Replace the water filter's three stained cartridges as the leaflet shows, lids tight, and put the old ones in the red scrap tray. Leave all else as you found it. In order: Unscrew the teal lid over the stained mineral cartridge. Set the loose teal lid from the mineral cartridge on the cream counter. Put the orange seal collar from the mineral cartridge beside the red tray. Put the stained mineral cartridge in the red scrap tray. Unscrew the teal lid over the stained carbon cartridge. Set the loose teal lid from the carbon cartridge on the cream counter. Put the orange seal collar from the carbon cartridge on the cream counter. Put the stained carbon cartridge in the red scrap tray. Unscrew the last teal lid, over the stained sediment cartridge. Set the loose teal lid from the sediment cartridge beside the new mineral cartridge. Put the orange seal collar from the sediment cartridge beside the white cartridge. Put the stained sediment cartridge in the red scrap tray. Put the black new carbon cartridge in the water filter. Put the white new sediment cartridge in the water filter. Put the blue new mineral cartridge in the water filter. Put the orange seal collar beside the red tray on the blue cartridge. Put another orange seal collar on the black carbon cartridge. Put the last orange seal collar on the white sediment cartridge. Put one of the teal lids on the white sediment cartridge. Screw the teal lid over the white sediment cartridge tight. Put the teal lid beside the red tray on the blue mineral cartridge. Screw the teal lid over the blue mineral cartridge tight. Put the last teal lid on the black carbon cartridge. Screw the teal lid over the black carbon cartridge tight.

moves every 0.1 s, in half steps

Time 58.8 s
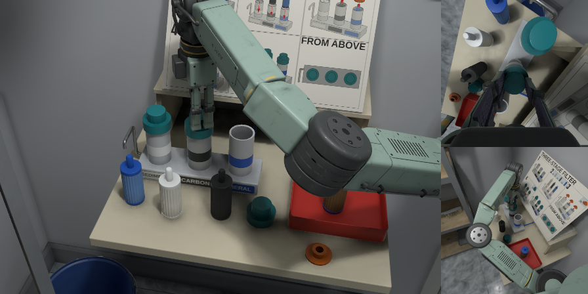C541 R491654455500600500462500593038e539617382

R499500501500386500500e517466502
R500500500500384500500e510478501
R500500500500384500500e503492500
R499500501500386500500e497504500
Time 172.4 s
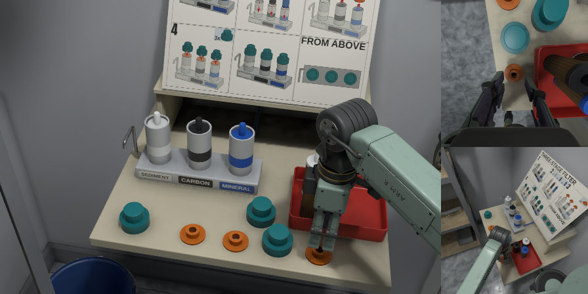C541 R549679401500600500525500597040e602632329

R503532497
hold
hold
hold
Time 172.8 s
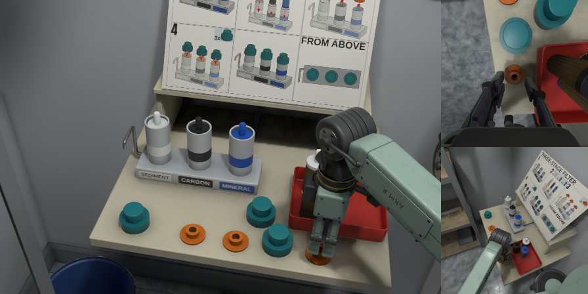C541 R550683400500600500525500597040e603634328

hold
R500514500
R499528499
R499530499
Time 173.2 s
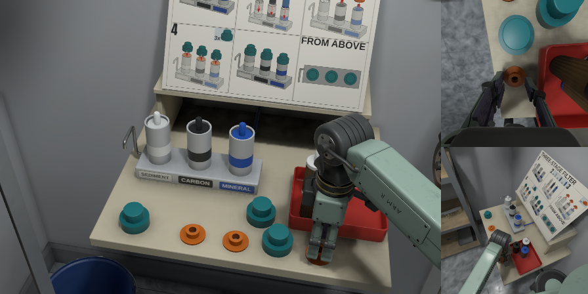C541 R549686400500600500525500597040e602635328

R500522500
R501514501
R500510500
R500506500
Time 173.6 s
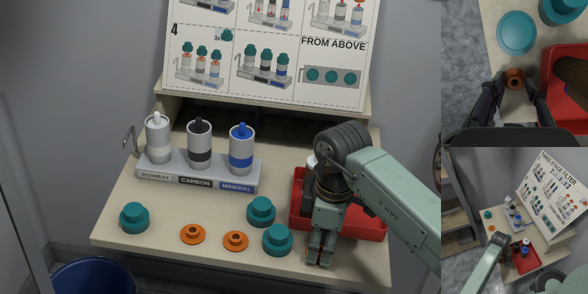C541 R549690400500600500525500597040e602637327

hold
R500500500
R499500499500500500482
hold
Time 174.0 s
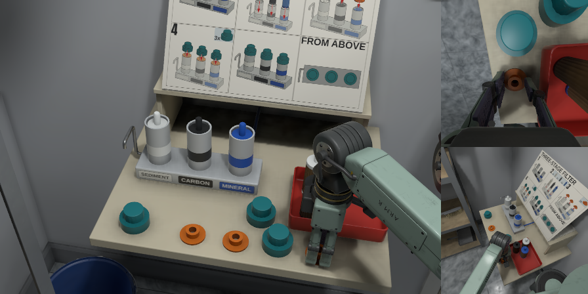C541 R549690400500600500525500597037e602637327

R500500500
hold
hold
hold
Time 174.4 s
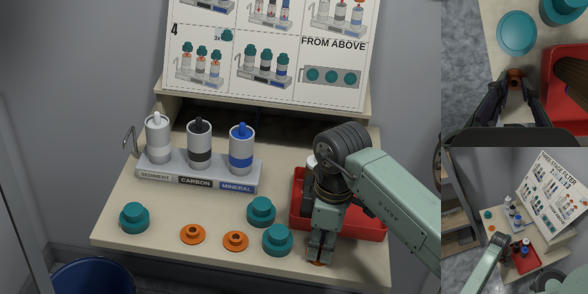C541 R549690400500600500525500597025e602637327

R500500500500500500497
hold
hold
hold
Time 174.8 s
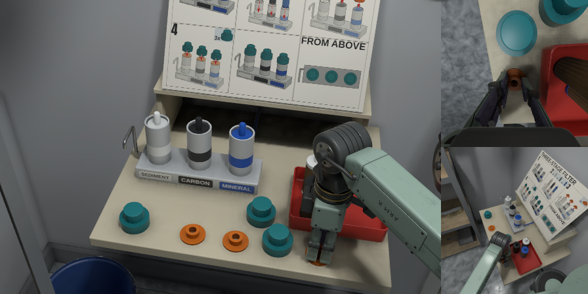C541 R549690400500600500525500597025e602637327

hold
R500492500
R500482500
R500474500
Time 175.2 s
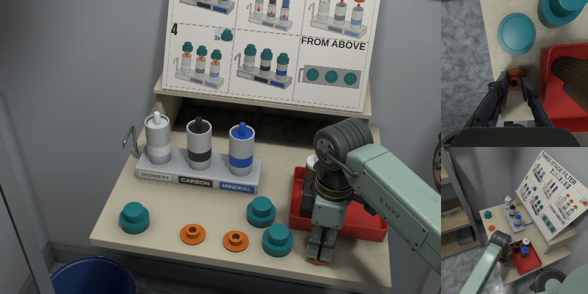C541 R549688400500600500525500597025e602637327

R499466501
R495454506
R491440513e484460512
R480428528e463446521
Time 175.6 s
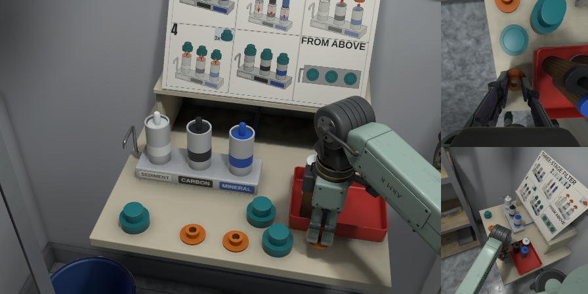C541 R548677402500600500525500597025e601631329

R470420543e444440530
R460422558e427436540
R453432565e424438547
R448438574e405460553
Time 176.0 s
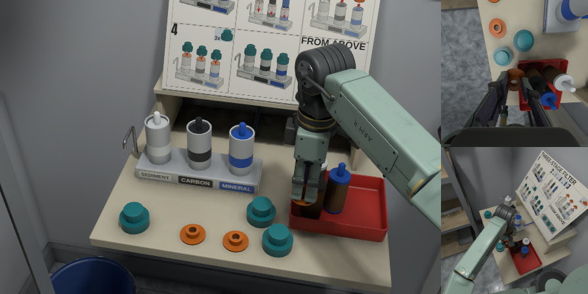C541 R539661415500600500525500597025e587618337

R447448576e400480556
R444452579e395494562
R441456582e398494570
R441464582
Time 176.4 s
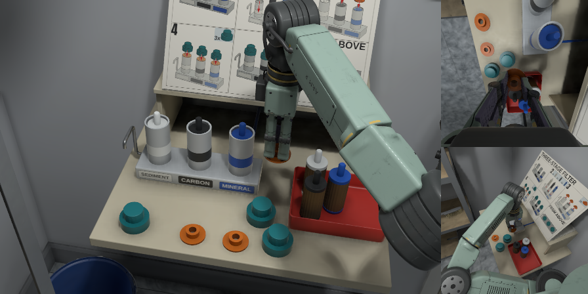C541 R527651431501600500525500597025e565615350

R440466583
R440474586
R443486580
R458506556
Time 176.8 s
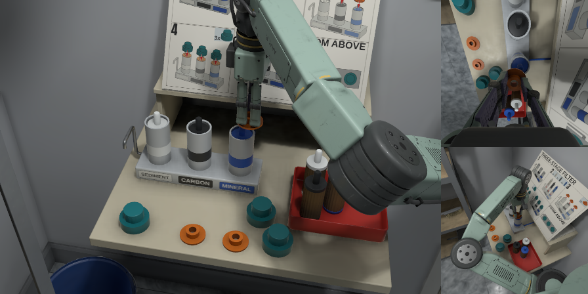C541 R515646449501600500525500597025e551610368

R476518533
R491516513
R497508503
hold
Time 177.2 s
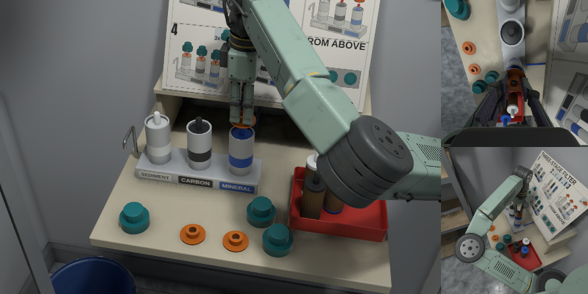C541 R513649451500600500525500597025e548610371

hold
hold
R500502500
R499504501
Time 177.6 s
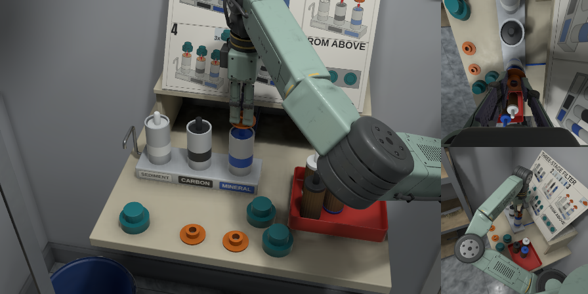C541 R513649451500600500525500597025e548611371

R499508501
R499510501
R500510500
R500510500
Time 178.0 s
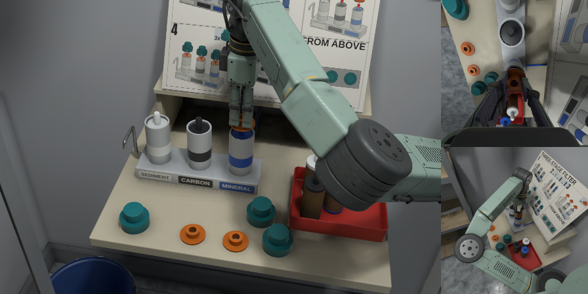C541 R513651451500600500525500597025e548611371

R500512500
R500512500
R500510500
R500510500
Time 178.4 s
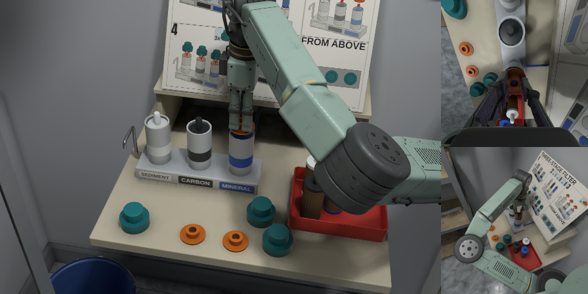C541 R513653451500600500525500597025e548612370

R500512500
R500512500
R500510500
R500510500
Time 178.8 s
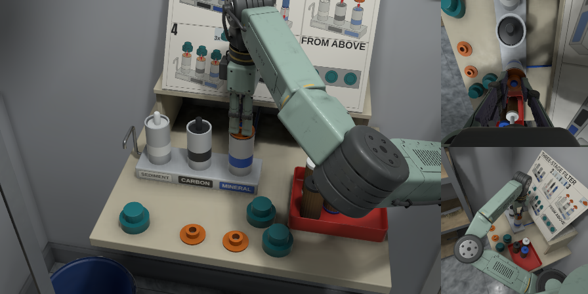C541 R513656451500600500525500597025e547613370

R500508500e504496498
hold
hold
hold
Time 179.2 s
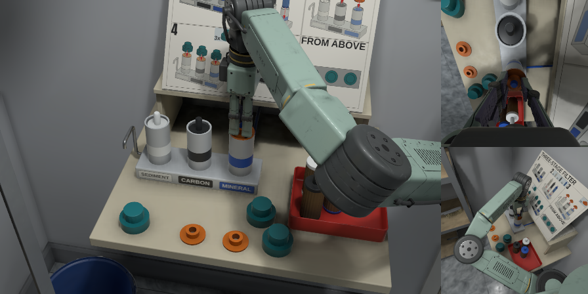C541 R513656451500600500525500597025e548613370

R500500500500500500516
hold
hold
hold
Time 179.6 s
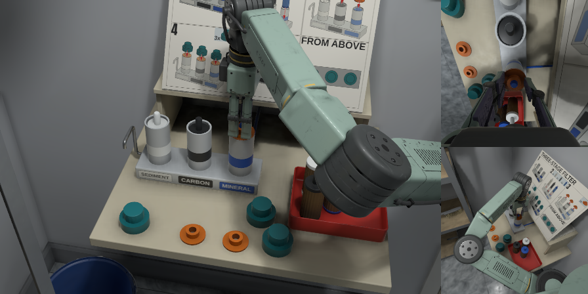C541 R513656451500600500525500597038e548613370

hold
hold
hold
hold
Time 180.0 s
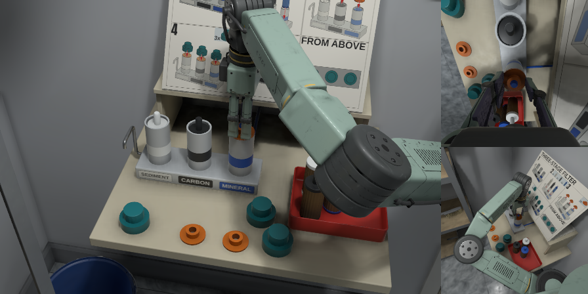C541 R513656451500600500525500597041e548613370

R500478500
R500456497
R499446480
R497460458
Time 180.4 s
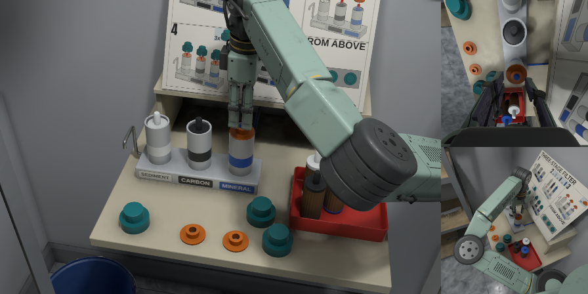C541 R513648449500600500525500597041e549611370

R494496431500498500500
R493534414
R493560408
R493570411e541544432
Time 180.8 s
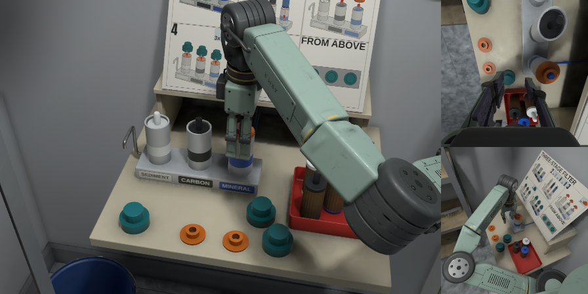C541 R512656431500600501524499597041e556617358

R493576414499498499500
R495580415
R494584420500498500500
R494584428
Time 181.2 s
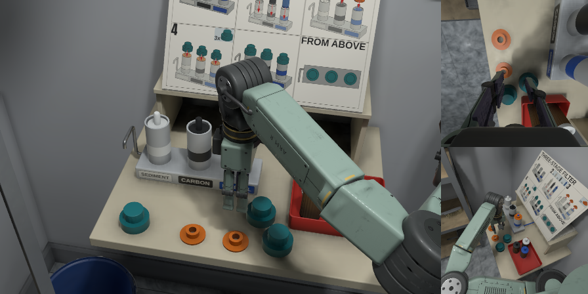C541 R510673414500600501523499597041e564627345

R497574446
R498560466
R499534486
hold
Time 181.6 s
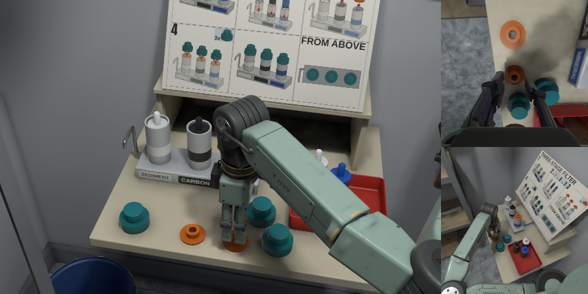C541 R510683408500600501523499597041e569635340

hold
R500498500500498500500
hold
hold
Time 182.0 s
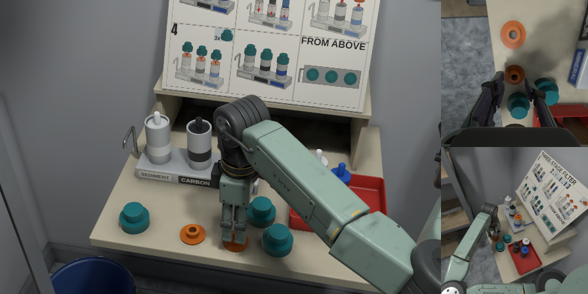C541 R510683408500600501522499598041e569635340

R500514500
R500528500
R500532500
R500524500
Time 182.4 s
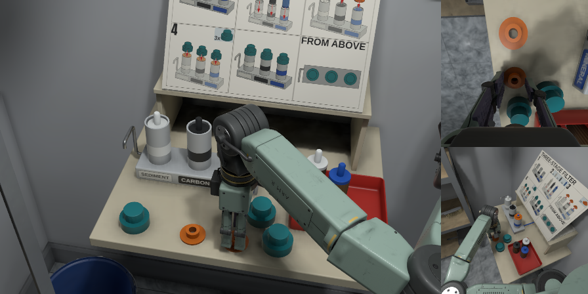C541 R510688408500600500522499598041e569637340

R500516500
R500510500
hold
hold
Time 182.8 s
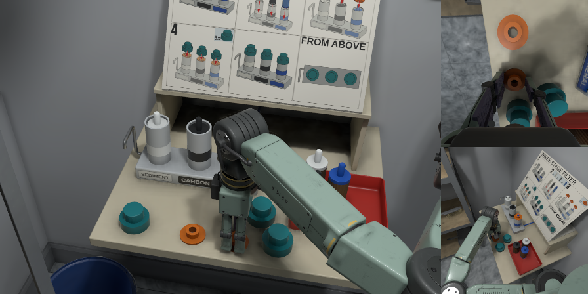C541 R510690408500600501522499598041e569638339

R500500500500500500481
hold
hold
hold
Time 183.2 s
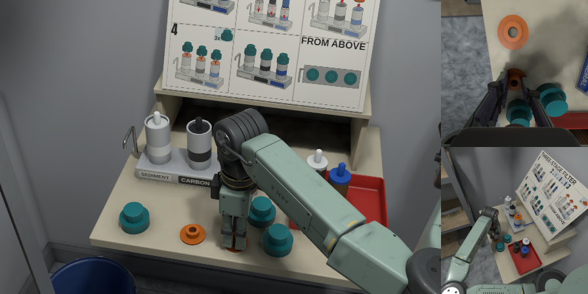C541 R510690408500600501522499598025e569638339

hold
hold
hold
hold
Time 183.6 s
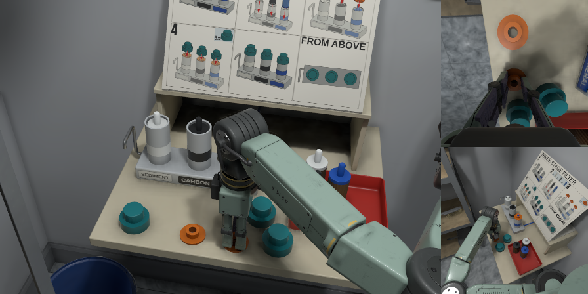C541 R510690408500600501522499598025e569638339

R500492500
R500484500
R499474501
R498466506
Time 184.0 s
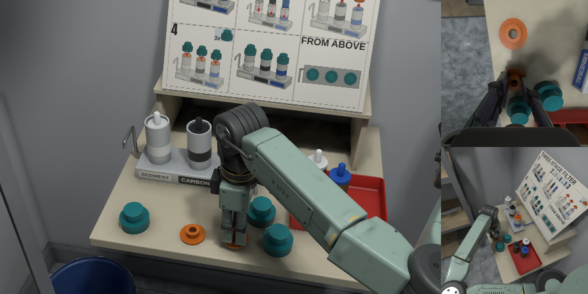C541 R510686408500600501522499598025e569637340

R493458517
R486450533
R479440551499502499500
R474432565
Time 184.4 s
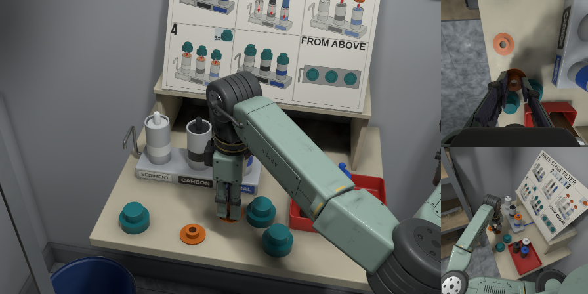C541 R506674416501600500523500597025e563631345

R470428573499502501500
R471428575
R471426578
R469430577501502501500e458456572
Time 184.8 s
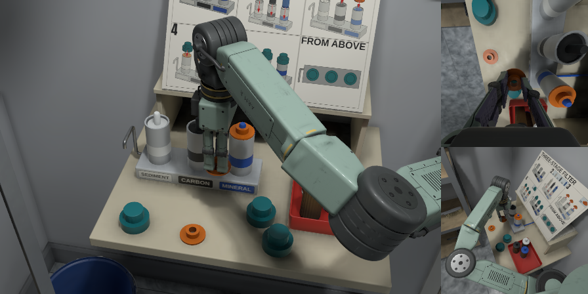C541 R500659432500600500524500597025e552621359

R468432581e458456580
R467438583e460462585
R468450581e464474583
R469464577e468480581
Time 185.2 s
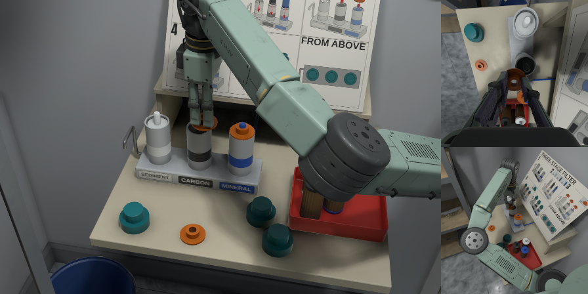C541 R493646450500600500524500597025e543613377

R479494554500502500500e479494551
R488518529
R494522510
hold
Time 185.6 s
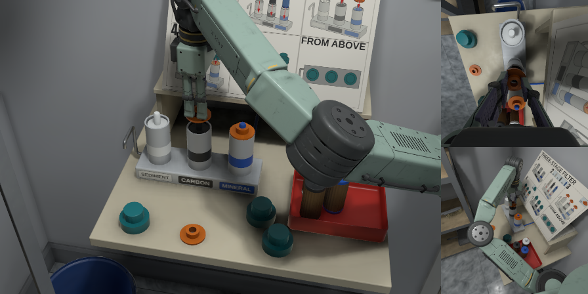C541 R491649455501600500525500597025e540613384

hold
hold
hold
hold
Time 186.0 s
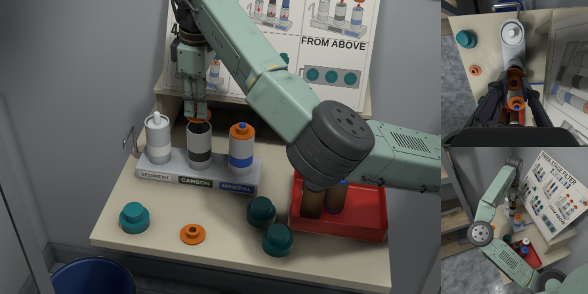C541 R491648455500600500525500597025e540614384

R500502500
R501506501
R501510501
R500512500
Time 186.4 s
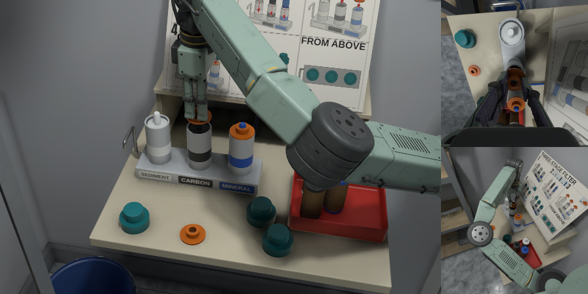C541 R491650456500600500525500597025e539614384

R500510500
R500510500
R500510500
R500512500
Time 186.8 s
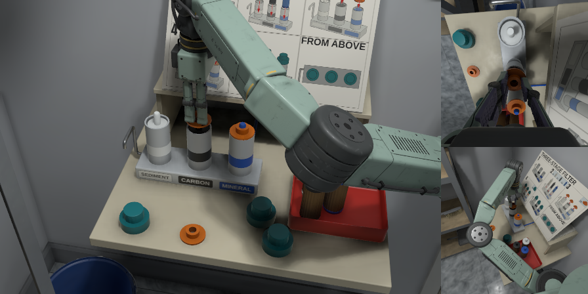C541 R491652456500600500525500597025e539615383

R500512500
R500510500
R500510500
R500510500
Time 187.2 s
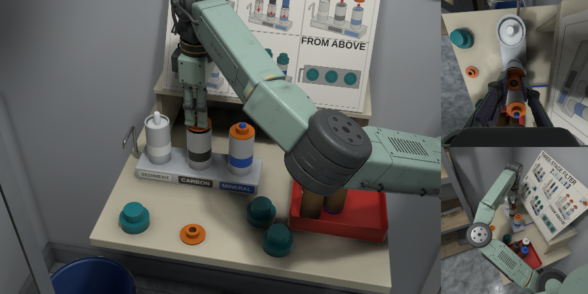C541 R491654456500600500525500597025e539616383

R500512500
R500510500
R500506500
hold
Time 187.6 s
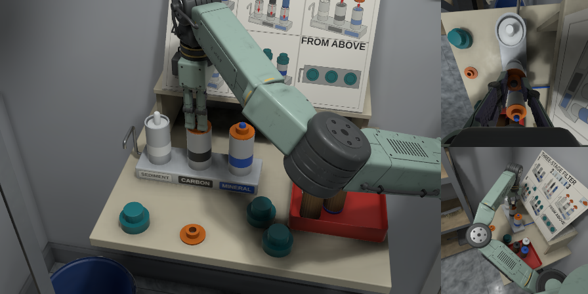C541 R491656456500600500525500597025e539617382

hold
R500500500500500500516
hold
hold
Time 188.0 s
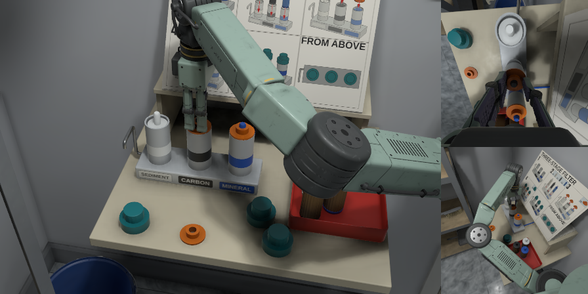C541 R491656456500600500525500597035e539617382

hold
hold
hold
hold
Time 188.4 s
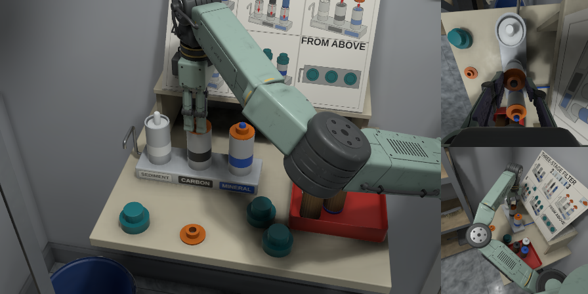C541 R491656456500600500525500597041e539617382

hold
R500478500
R500456497500498500500
R499448480
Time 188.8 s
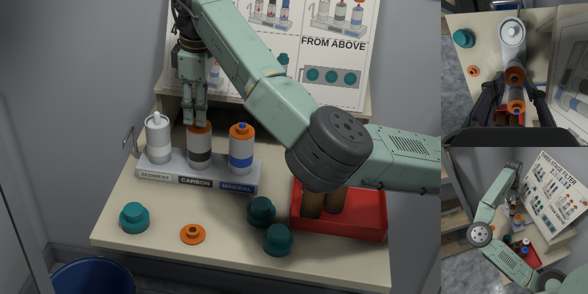C541 R491650455500600500524500597041e539615383

R497460458500496500500
R497498431500494500500
R496534411500494500500
R494560407500494500500
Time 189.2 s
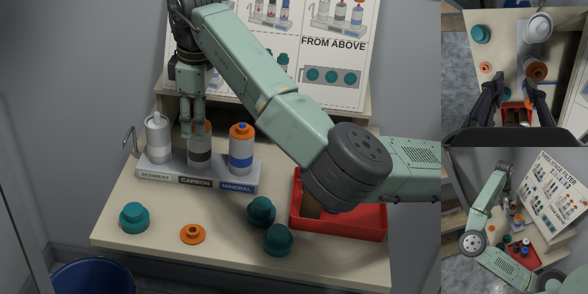C541 R490652440500600500521500598041e543616374

R494572410500492500500
R498576415500492500500
R496580417500492500500e533536438
R497582422499494499500
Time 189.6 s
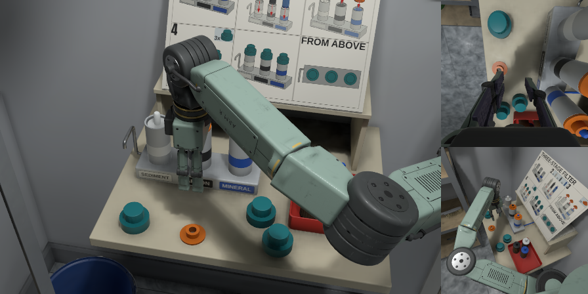C541 R489666424500600501516499599041e550624359

R497584428499494499500
R497572449500494500500
R498560466
R500532484
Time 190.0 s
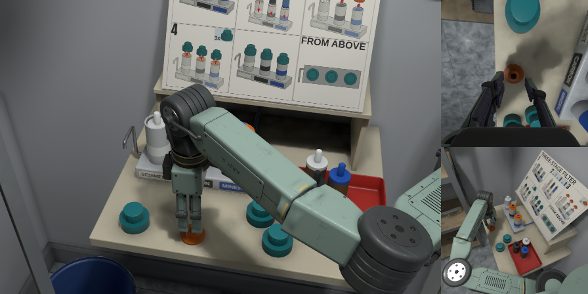C541 R489683412500600500512500599041e555632351

R501512496
hold
hold
hold
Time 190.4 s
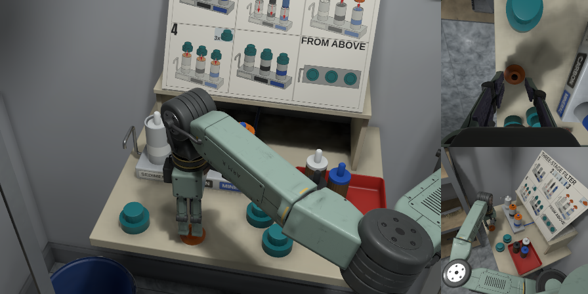C541 R489683412500600500512500599041e555633351

R500514500
R499528501500498500500
R499530501
R500522500
